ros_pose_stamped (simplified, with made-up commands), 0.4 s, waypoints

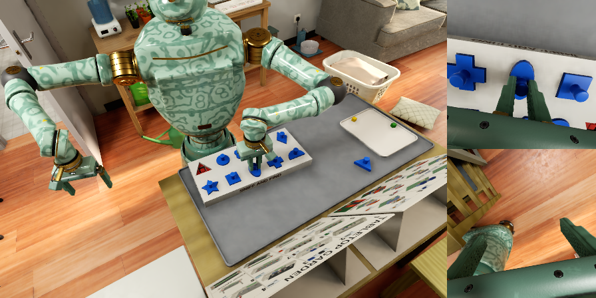R 439 -399 121, 0 0 -100, 1 -100 0, 110. L 434 148 64, 0 0 -100, 14 -99 0, 17. Base. Camera 1004 6 789, -68 5 -73, 17 98 -9
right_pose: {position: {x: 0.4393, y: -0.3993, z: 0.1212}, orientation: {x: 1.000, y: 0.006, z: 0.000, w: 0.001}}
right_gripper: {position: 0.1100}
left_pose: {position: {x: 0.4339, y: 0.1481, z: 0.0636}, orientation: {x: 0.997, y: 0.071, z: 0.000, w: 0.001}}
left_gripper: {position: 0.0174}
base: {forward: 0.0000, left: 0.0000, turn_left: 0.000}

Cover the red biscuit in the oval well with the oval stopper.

right_pose: {position: {x: 0.4393, y: -0.3992, z: 0.1213}, orientation: {x: 1.000, y: 0.006, z: 0.000, w: 0.001}}
left_pose: {position: {x: 0.4344, y: 0.1481, z: 0.0601}, orientation: {x: 0.997, y: 0.071, z: 0.000, w: 0.001}}
left_gripper: {position: 0.0003}
base: {forward: 0.0000, left: 0.0001, turn_left: 0.000}
